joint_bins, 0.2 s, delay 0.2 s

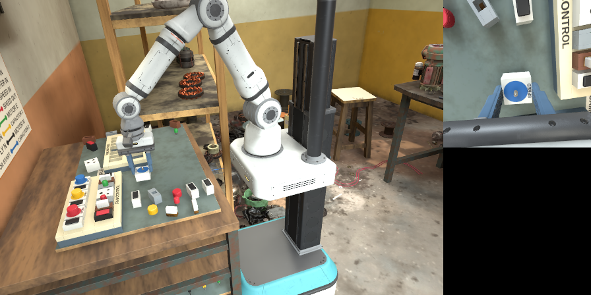R joints -9 21 113 0 46 -75, 525 73 57, -1 0 -100, 99 -11 -1, 45. Torso joints 434. Base. Camera 485 962 566, -23 -85 -47, -95 30 -7

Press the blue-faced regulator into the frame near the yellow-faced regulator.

149 128 123 129 132 99 83 128 128 128 128
